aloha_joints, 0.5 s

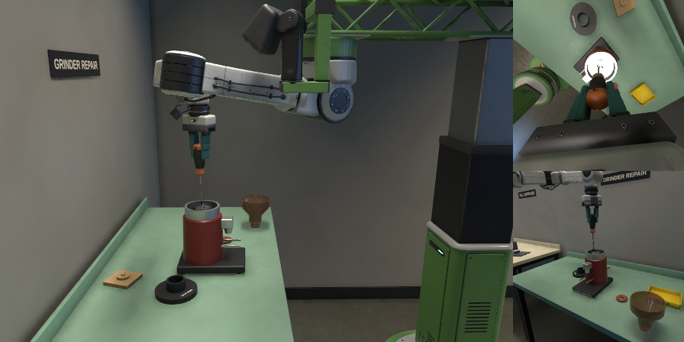R joints -27 100 91 111 -99 -85 39, 679 -199 385, 0 0 -100, 84 -55 0, 31. Torso joints 508. Base. Camera 541 1062 640, -3 -97 -24, -100 3 0
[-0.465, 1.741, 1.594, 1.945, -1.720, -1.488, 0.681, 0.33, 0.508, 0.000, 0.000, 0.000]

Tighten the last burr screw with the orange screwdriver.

[-0.427, 1.803, 1.650, 1.928, -1.762, -1.419, -0.396, 0.23, 0.510, 0.000, 0.000, 0.000]
